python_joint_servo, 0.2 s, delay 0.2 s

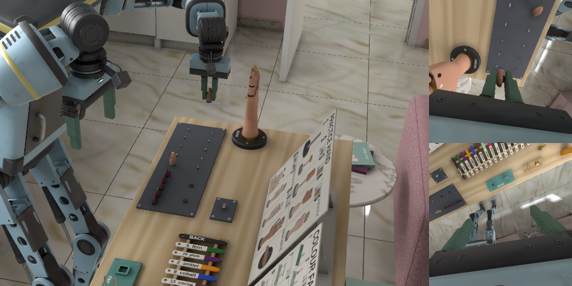R joints 125 59 -78 106 -70 115 -128, 401 -321 429, 0 0 -100, 0 -100 0, 110. L joints 83 67 -74 123 81 -92 -24, 377 310 169, -1 0 -100, -98 -19 1, 16. Torso joints 488. Base. Camera 1004 -1190 1100, -31 77 -56, 92 39 3
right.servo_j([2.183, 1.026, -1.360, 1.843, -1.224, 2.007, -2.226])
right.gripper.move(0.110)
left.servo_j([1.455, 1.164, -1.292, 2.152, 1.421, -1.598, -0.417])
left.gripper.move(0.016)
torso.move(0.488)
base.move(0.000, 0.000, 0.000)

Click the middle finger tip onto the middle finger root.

right.servo_j([2.184, 1.026, -1.359, 1.843, -1.223, 2.008, -2.226])
left.servo_j([1.618, 1.148, -1.242, 1.935, 1.543, -1.734, -0.611])
left.gripper.move(0.000)
